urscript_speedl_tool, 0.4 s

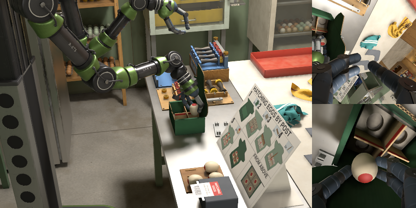R 127 947 1669, 22 95 22, -65 -2 76, 35, tips 0 -27 145, 12 26 147, -12 25 147. L 95 650 1837, 63 77 -12, 72 -51 47, 11, tips 0 15 145, 12 -14 147, -12 -14 147. Base. Camera 1051, -2 48 87, 100 4 0

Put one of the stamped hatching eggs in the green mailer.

speedl(in_tool([0.005, -0.005, 0.005, 0.00, 0.00, 0.01]), a=5) # right
rq_move(215) # right
set_thumb([0.000, 0.000, 0.000]) # right
set_index([0.000, 0.000, 0.000]) # right
set_middle([0.000, 0.000, 0.000]) # right
speedl(in_tool([0.000, 0.000, 0.000, 0.00, 0.00, 0.00]), a=5) # left
rq_move(232) # left
set_thumb([0.000, 0.000, 0.000]) # left
set_index([0.000, 0.000, 0.000]) # left
set_middle([0.000, 0.000, 0.000]) # left
set_base([0.000, 0.000, 0.000])
